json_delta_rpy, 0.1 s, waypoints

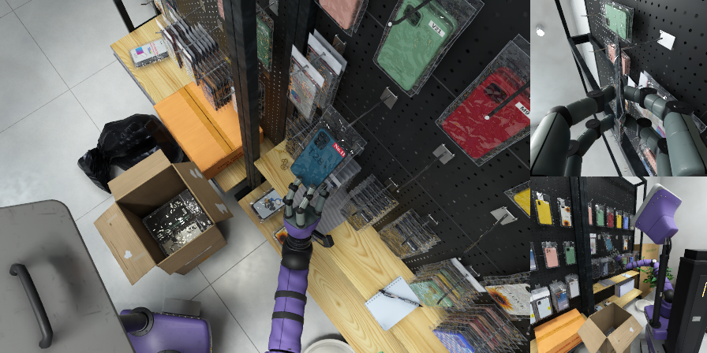R 396 519 954, 0 59 81, 64 63 -45, 4, tips 19 -9 146, 18 11 145, -18 10 146, -18 -10 146. Camera 330 261 1801, -3 29 -95, 99 12 0

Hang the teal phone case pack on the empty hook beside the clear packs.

{"arm": {"position": {"x": 2.9, "y": 2.5, "z": -2.4}, "rotation": {"roll": -0.5, "pitch": 0.1, "yaw": 0.2}, "grip": 0.00, "thumb": {"thumb_x": 0.0, "thumb_y": 26.1, "thumb_z": -15.1}, "index": {"index_x": 0.0, "index_y": -35.8, "index_z": -23.5}, "middle": {"middle_x": 0.0, "middle_y": -40.9, "middle_z": -29.9}, "ring": {"ring_x": 0.0, "ring_y": 37.8, "ring_z": -25.7}}}
